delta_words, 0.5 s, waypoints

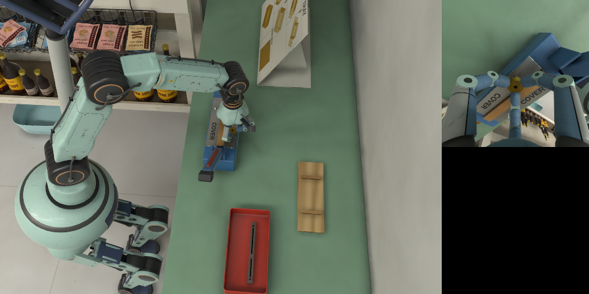R -8 1244 848, -2 100 -1, -99 -2 -12, 21, tips 0 -19 132, 16 9 132, -16 9 132. Base. Camera 1334, -3 84 54, 100 4 0

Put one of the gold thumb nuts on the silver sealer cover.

R down 10 close 15t500505497i492495494m509495494 B500500500
